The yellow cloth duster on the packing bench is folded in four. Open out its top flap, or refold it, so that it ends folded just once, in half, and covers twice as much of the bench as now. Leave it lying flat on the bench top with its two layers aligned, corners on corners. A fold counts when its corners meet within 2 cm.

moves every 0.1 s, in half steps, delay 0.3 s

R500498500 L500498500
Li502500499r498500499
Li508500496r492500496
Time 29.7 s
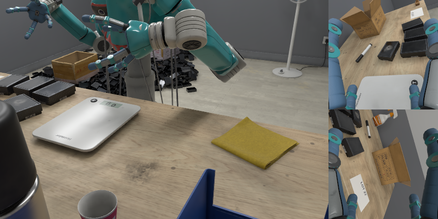C527 R377548529500510401408461496126t500427623i572500623m500572623r428500623e420592613 L459547425403518516509464593126t500573623i573500623m500427623r427500623e543573469

Li514500492r486500492
Li519500488r481500488
Li516500490r484500490
Li511500492r489500492
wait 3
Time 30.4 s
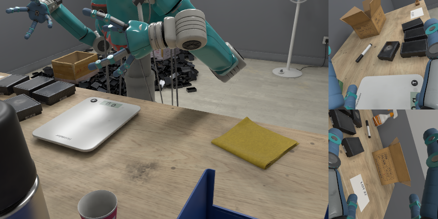C527 R377548529500510401408461496126t500427623i572500623m500572623r428500623e420592613 L459547425403518516509464593126t500573623i591500613m500427623r409500613e543573469

Li501500499r499500499e484514501
Le458536499
Le437548495
Le431548494
Le429544490
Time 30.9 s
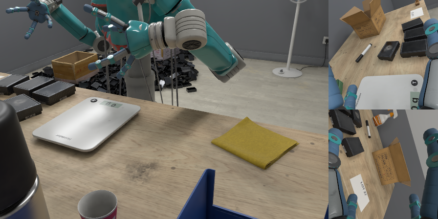C527 R377548529500510401408461496126t500427623i572500623m500572623r428500623e420592613 L459547425403518516509464593126t500573623i596500609m500427623r404500609e542574469

L501498503e426540487
Le427534485
L504498500t500496500m500504500e429528486
L521500498506494501500t500488500m500512500e453518500
L543502495511486501500t500488500m500512500e491506522
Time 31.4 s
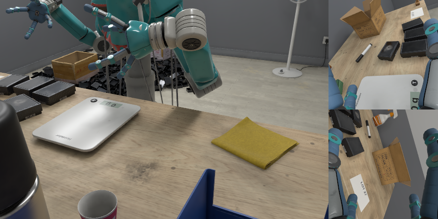C527 R377548529500510401408462496126t500427623i572500623m500572623r428500623e420592613 L459547425403518516509464593126t500573623i596500608m500427623r404500608e524586467

L562506494517478502500t500490500m500511500e521496542
L574506491520472501500t500493500m500511500e533490553
L577508490522470500500t500495500m500511500e533488553
L576508492522470500500t500495500m500511500
L573508490521470502500t500494500m500511500
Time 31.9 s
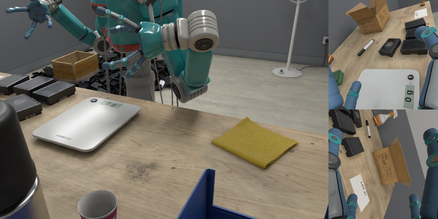C527 R377548529500510401408461496126t500427623i572500623m500572623r428500623e420592613 L467547424402516508500457590107t500560623i596500608m500440623r404500608e516590470

L568508490521470502500t500493500m500511500
L565510491522472500500t500492500m500512500
L565510491522472500500t500492500m500512500
L564510490521470502500t500492500m500512500
L559512490522470500500t500492500m500513500
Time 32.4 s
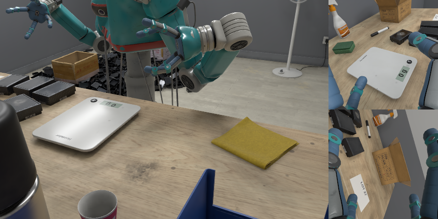C527 R377548529500510401408462496126t500427623i572500623m500572623r428500623e420592613 L485550421402516486479441578084t500552624i596500608m500454624r404500608e523586483

L556512491522470500500t500488500m500512500
L555512490522470500500t500487499m500506499
L552512491521470502500t500487499m500505499
L549512492521470502500t500494499m500503499
L548514491522470500500t500491497i498500502m500517494r502500502
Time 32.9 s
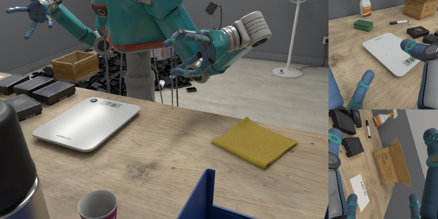C527 R377548529500510401408461496126t500427623i572500623m500572623r428500623e420592613 L504554417410521462460426553051t500538624i596500608m500473624r404500608e528582493

L546514490522470500500t500498500i500500501m500501500r500500501
L541514490522470500500t500497501e501496512
L539514491522470500500t500499502e493504501
L537514490522472500500t500492497i499500501m500512495r501500501e489508494
L534516491521470502500t500499500i501500499m500499501r499500499e492504498
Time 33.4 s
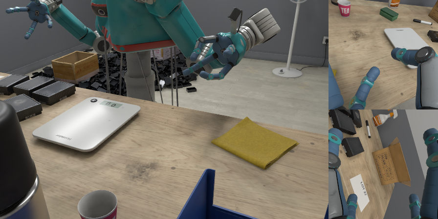C527 R377548529500510401408461496126t500427623i572500623m500572623r428500623e420592613 L516558415422529445450418527027t500524622i596500609m500484621r404500609e530579499

L532518490521470502500i502500498r498500498e492506498
L531518491522470500500t500503502e496504498
L528516490522470500500m500496501e502500501
L525516490522470500500e503496504
L522516491522472500500
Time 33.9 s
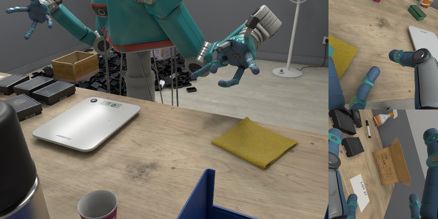C527 R377548529500510401408462496126t500427623i572500623m500572623r428500623e420592613 L528563412440542432449415492025t500521622i595500610m500482622r405500610e528580499

L521518490522470500500
L519520490522470500500
L516520490522470500500
L512520490524470501500
L508520488523470503500
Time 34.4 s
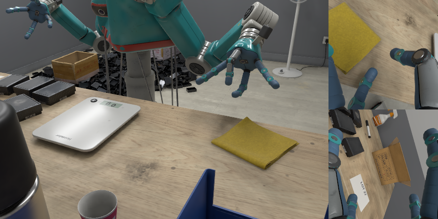C527 R377548529500510401408461496126t500427623i572500623m500572623r428500623e420592613 L535569409460557428456419461030t500522623i595500610m500478623r405500610e529579499

L508520488521470502500e499508479
L506522489522470500500
L503522490522472500500
L503522490522472500500
L502518492518478500500
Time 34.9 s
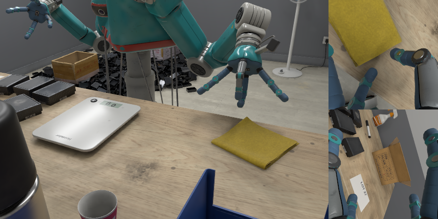C527 R377548529500510401408461496126t500427623i572500623m500572623r428500623e420592613 L539574406476569432470428437030t500522623i595500610m500478623r405500610e530580496

L500512496513484500500
L501504498
hold
L500498500500500500500
L500498500
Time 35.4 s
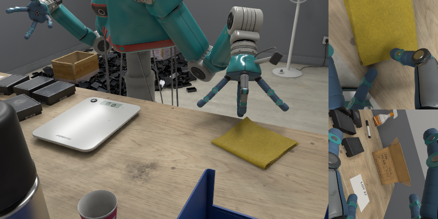C527 R377548529500510401408461496126t500427623i572500623m500572623r428500623e420592613 L540581404492581443488442419030t500522623i595500610m500478623r405500610e531581490

hold
L501502503
L501506507
L500508509
L501506507500498500500
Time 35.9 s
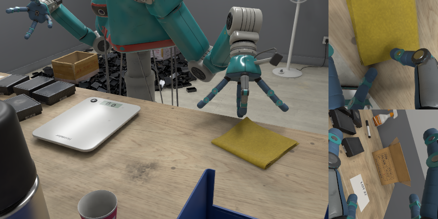C527 R377548529500510401408461496126t500427623i572500623m500572623r428500623e420592613 L540581404493582443489443419030t500522623i595500610m500478623r405500610e531581490

L501506507
L501508507
L501508507
L501508507
L500508504
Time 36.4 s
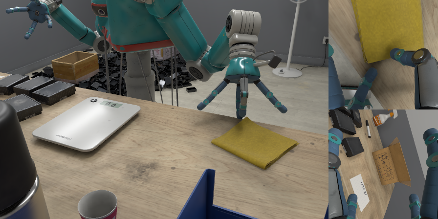C527 R377548529500510401408461496126t500427623i572500623m500572623r428500623e420592613 L540583406493582443490443419030t500522623i595500610m500478623r405500610e529581493

L499510502
L500510500
L501496498
Lm500495502
hold
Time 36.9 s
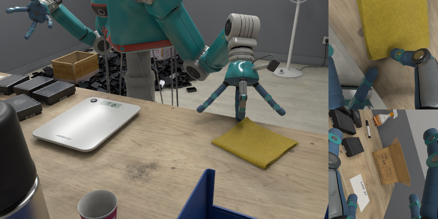C527 R377548529500510401408461496126t500427623i572500623m500572623r428500623e420592613 L540586408493582443490443419028t500522623i595500610m500481622r405500610e527582495

Lm500498501
Lm500498501
Lm500498501
L502498501
L512492502
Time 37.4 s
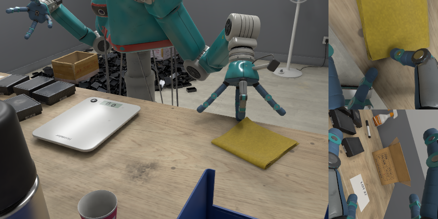C527 R377548529500510401408462496126t500427623i572500623m500572623r428500623e420592613 L540585407493582443490443419029t500522623i595500610m500479623r405500610e528582495

L520488501m500497501
L515490492m500499500
L506496480
L499498475m500501500
L498498474m500501500
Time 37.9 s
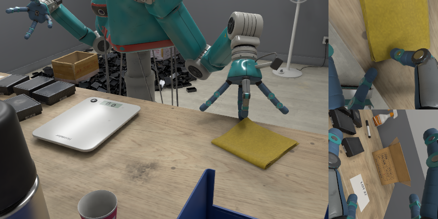C527 R377548529500510401408461496126t500427623i572500623m500572623r428500623e420592613 L542584408493582443490443419031t500522623i595500610m500478624r405500610e529581495

L499498477
L500498478
L499498479
L499498484
hold
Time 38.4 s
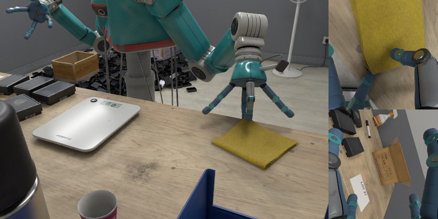C527 R377548529500510401408461496126t500427623i572500623m500572623r428500623e420592613 L543584402493582443490443419031t500522623i595500610m500478624r405500610e532581489

L499498497
hold
hold
hold
hold
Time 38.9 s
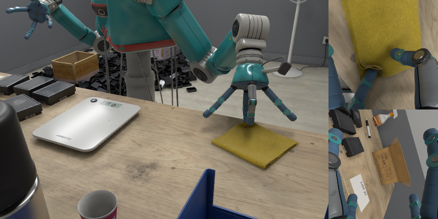C527 R377548529500510401408461496126t500427623i572500623m500572623r428500623e420592613 L543584398493582443490443419030t500522623i595500610m500478624r405500610e532581486

L502496501
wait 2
Lt500499500m500502500
L501500503504500500500t500494500m500506500
L501500503507500499500
L501500503507500499500t500494500m500506500
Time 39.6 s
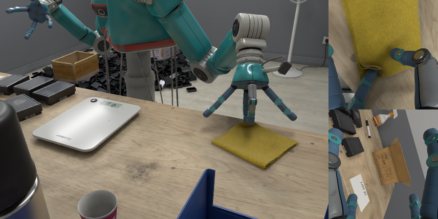C527 R377548529500510401408461496126t500427623i572500623m500572623r428500623e420592613 L543584398493582443490443419030t500522623i595500610m500478624r405500610e533581486

L501500503507500499500t500494500m500506500
L500500504509500500500t500494500m500506500
L500500504510500498500t500494500m500506500e514490498
L500502504508500497500t500494499m500507499e519486503
L503500504507500499500t500494499m500507499
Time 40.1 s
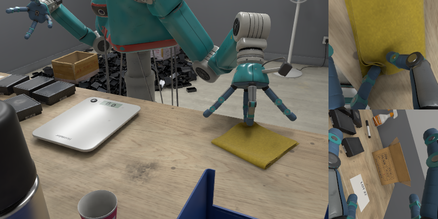C527 R377548529500510401408461496126t500427623i572500623m500572623r428500623e420592613 L543584399493585448489448415014t500514624i595500610m500486624r405500610e534580485

L501500503509500500500t500495500m500506500e521484502
L501500503507500499500t500496500m500506500
L501500503505500498500t500495500m500508501
L501498503t500493499m500510500e507494504
Lt500492498i501500499r499500499
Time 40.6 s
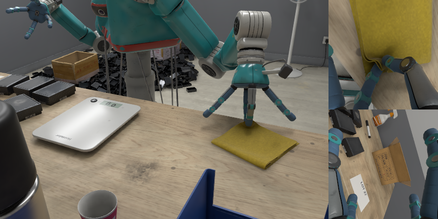C527 R377548529500510401408461496126t500427623i572500623m500572623r428500623e420592613 L543585400494589455489455411001t500507624i595500610m500492625r405500610e539576485

L500496500499498502500t500492496m500513495
L499490493497494501500t500488493i499500501m500520491r501500501
L500482487496492500500t500485491i496500503m500524488r504500503e510492494
L501476480494488499500i494500505r506500505e513490489
L502470479493484501500i494500505r506500505e508496480
